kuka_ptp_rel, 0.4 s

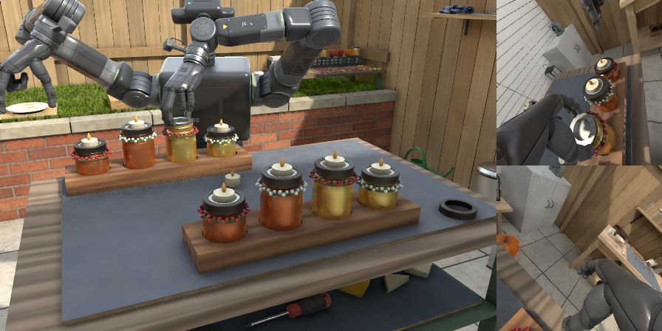R joints 156 46 -121 91 86 -101 87, 538 -358 1078, 1 -1 -100, 55 -83 2, 84, tips 15 -3 124, 24 97 125, 6 97 125, -10 40 66, -22 39 60. L joints 146 21 -98 114 95 -66 70, 419 -46 1014, 1 -1 -100, -88 47 -1, 59, tips 16 -8 124, 23 -82 126, 7 -82 125, -10 -41 60, -21 -40 54. Torso joints 152. Base. Camera 1468 107 1290, -93 2 -36, 2 100 0

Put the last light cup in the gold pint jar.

R: PTP_REL {A1 0.04, A2 -0.05, A3 0.03, A4 -0.12, A5 0.02, A6 -0.03, A7 -0.08}
R: GRIP(75.3)
R: SET_thumb({thumb_x 0.1, thumb_y 7.3, thumb_z 0.0})
R: SET_index({index_x 0.0, index_y -7.1, index_z 0.1})
R: SET_middle({middle_x 1.0, middle_y -5.8, middle_z 0.0})
L: PTP_REL {A1 -0.14, A2 -0.02, A3 -0.03, A4 0.24, A5 -0.30, A6 0.05, A7 0.31}
L: GRIP(43.8)
L: SET_thumb({thumb_x -0.5, thumb_y 2.6, thumb_z 0.0})
L: SET_middle({middle_x 0.0, middle_y -1.2, middle_z 0.8})
